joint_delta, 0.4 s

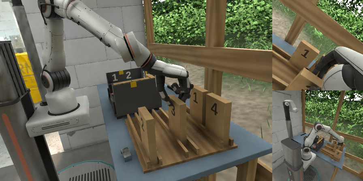R joints 49 16 107 48 44 -102, 561 -367 202, 16 0 -99, 99 -4 16, 33, tips 21 40 177, 34 93 178, 9 93 178, -14 57 94, -30 56 84. Torso joints 470. Base. Camera 264 -945 475, 22 92 -32, 96 -26 -11

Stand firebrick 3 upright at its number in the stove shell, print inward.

R500501501503498498479t501514496i499491498m499491497r500500497l500500499
